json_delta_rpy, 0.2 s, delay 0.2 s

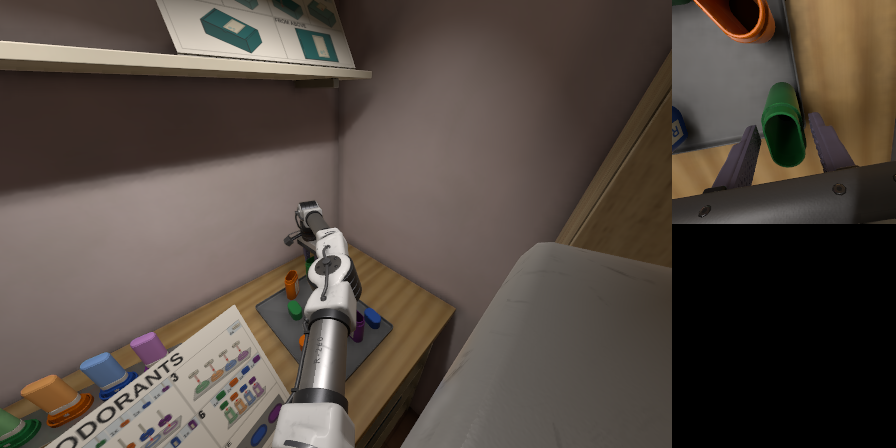R 793 -447 82, 0 -1 -100, 100 5 0, 50. Base. Head -42 31. Camera 237 -61 651, 64 -58 -51, -67 -74 0

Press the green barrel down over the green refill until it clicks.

{"arm": {"position": {"x": 0.2, "y": 0.4, "z": -1.4}}}
